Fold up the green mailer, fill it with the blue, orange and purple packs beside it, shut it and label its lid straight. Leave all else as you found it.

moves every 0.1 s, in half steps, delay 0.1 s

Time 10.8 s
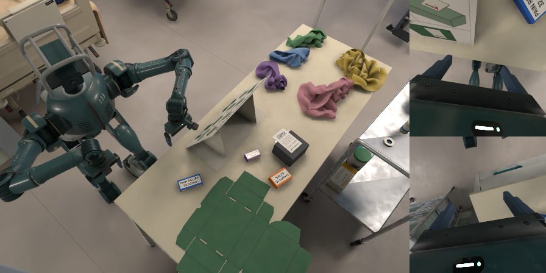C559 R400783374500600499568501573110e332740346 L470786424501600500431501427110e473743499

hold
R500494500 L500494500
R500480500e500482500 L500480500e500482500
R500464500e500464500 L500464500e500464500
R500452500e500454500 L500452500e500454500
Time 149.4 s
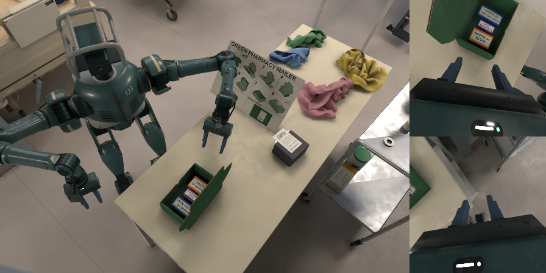C559 R394775343515595472411500454040e313719374 L505775401479584450409502540068e523747501

L500500500
L500500500500500500497
hold
L500500500500500500497
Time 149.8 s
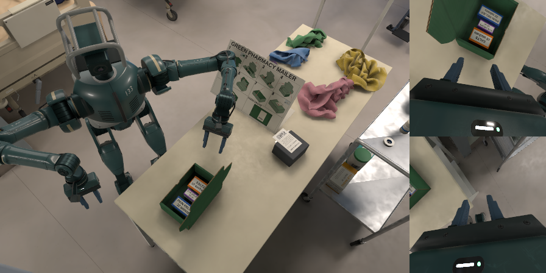C559 R394775343515595472411500454040e313719374 L505775401479584450409502540062e523747502

hold
L500500500500500500497
hold
L500500500500500500497
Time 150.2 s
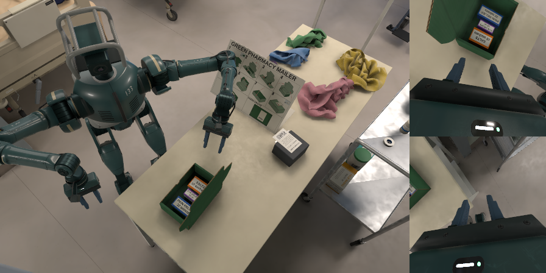C559 R394775343515595472411500454040e313719374 L505775401479584450409502540056e523747502

hold
L500500500500500500497
hold
L500500500500500500497
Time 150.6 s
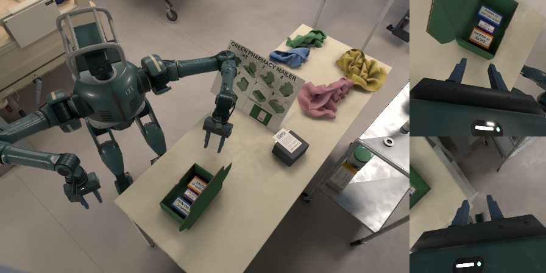C559 R394775343515595472411500454040e313719374 L505775401479584450409502540050e523747502

hold
L500500500500500500497
hold
L500500500500500500496
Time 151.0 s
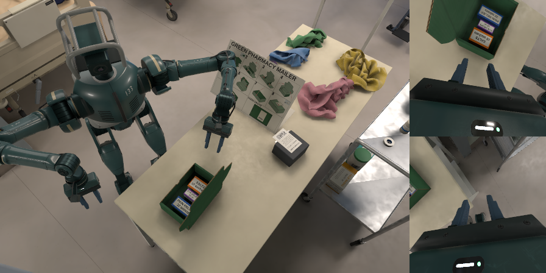C559 R394775343515595472411500454040e313719374 L505775401479584450409502540044e523747502

B500500501
L500500498500502500500 B500499503
L499500494 B500497505
L497500491500504500500 B501495507
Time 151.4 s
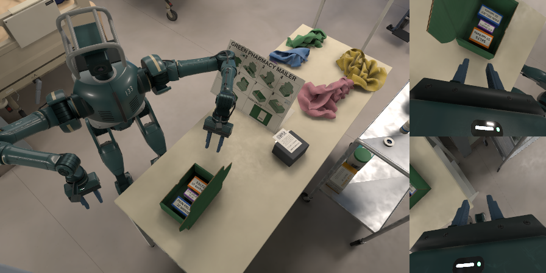C559 R395775342515595472412500453040e313719373 L505775401479584450409502541040e523747502

L498500490500504500500 B501494509
L500500488500504500500 B501494511
L500500488500506500500 B501493513
L498500486500506500500 B501492515
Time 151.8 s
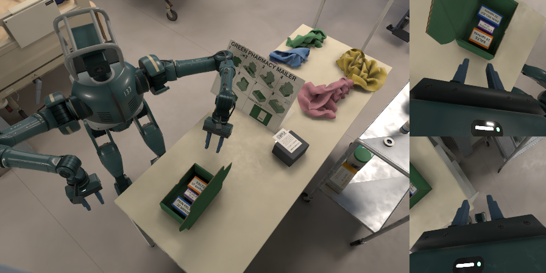C559 R396775341516595473413500451040e314719370 L505775401479584450409502541040e520747501

L496500483500506500500 B501490517
L497498481500508500500 B501489518
L499500480500508500500 B502489520
L497500479500508500500 B502489521
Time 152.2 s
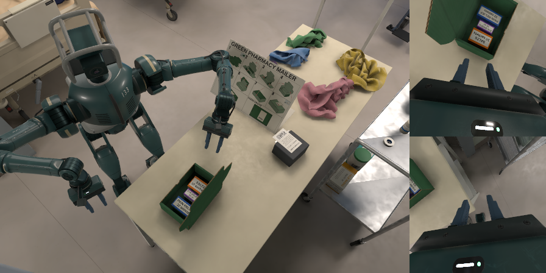C559 R399775339517595474416500446040e316719364 L505775401479584450409501541040e516747501

L497500479500510500500 B502488522
L495500477500510500500e502490476 B501487523
L495500477500510500500 B502486523
L497500477498510500500 B502486524
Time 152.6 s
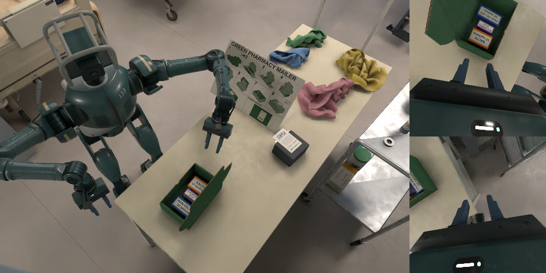C559 R404775337519595475420500441040e319719356 L505775400479584450409501541040e511746501

L498500475498510500500 B502487524
L498500475500508500500 B502487524
L497500477500508500500 B502487523
L495502477500510500500 B502486523
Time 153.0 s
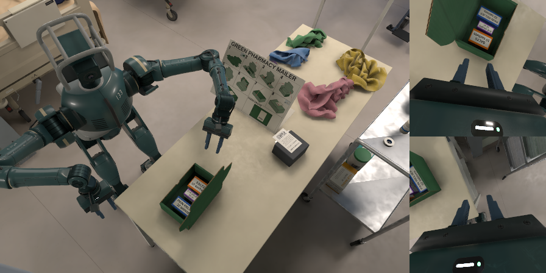C559 R410775334520595476424500435040e323719347 L505775400479584450409501541040e505745500

L495500479500510500500 B502487523
L497500479500508500500 B501488522
L499500480500508500500 B501488521
L499500482500508500500 B501489520
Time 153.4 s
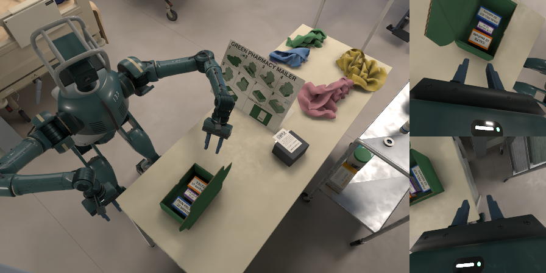C559 R415775332522595478429500429040e328720338 L504775400478584450409501541040e497745498

L497500481500508500500 B502490519
L496500483500508500500 B502490517
L498500486500506500500 B501491515
L498500488500504500500 B501492513
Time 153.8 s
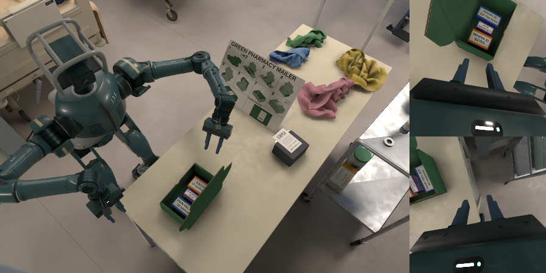C559 R419775331523595479433500426040e332720332 L504775399478584450409501542040e493745497

L498500490500504500500 B501494511
L499500492500504500500 B501495509
L499500492 B500496508
L499500496500502500500 B500497506
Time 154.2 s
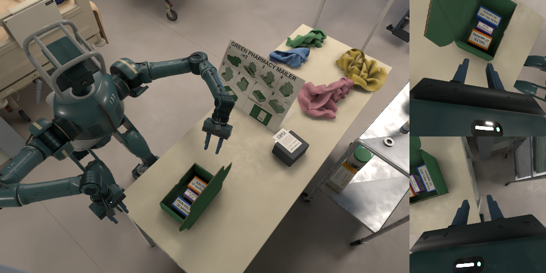C559 R421775330524595480435500424040e334720330 L504775399478584450409501542040e491745496

L500500498
hold
hold
hold
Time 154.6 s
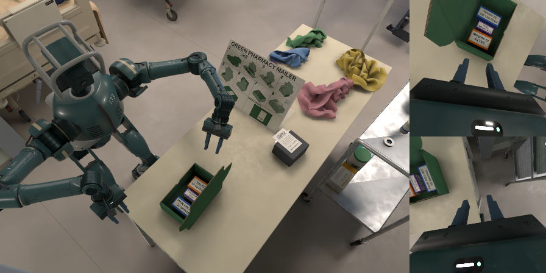C559 R422775330524595480436500424040e335720329 L504775399478584450409501542040e491745496

R525500498500486498500 L511496494498496500500
R547500497499470496500 L522492485496490501500
R557500497499466496500 L540488476493482503500
R557498495499466494500 L553484468489474504500
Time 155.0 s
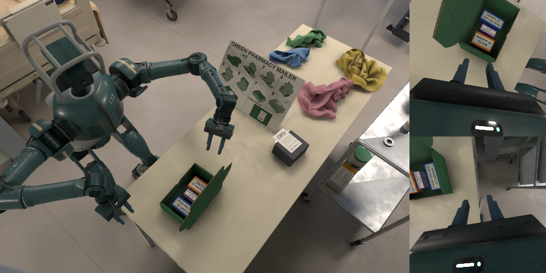C559 R428775330528594483447501415040e338720328 L508774397480583448407501537040e491745495

R557498495501464494500 L560482463489472504500
R555500496501464494500 L558482464490472502500
R555498496499466494500 L545486472491478503500
R555496494499466494500 L531490482494486501500e500494484
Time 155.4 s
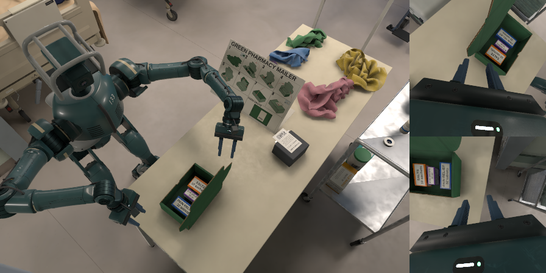C559 R440775329535593492471503404040e345722327 L520770390489578438402500518040e491745489

R554494492499466494500 L516496490e499494492
R554494490499466494500 L505498497498498500500e500498498
R554492488499466494500 Le500498502
R553490486499466492500
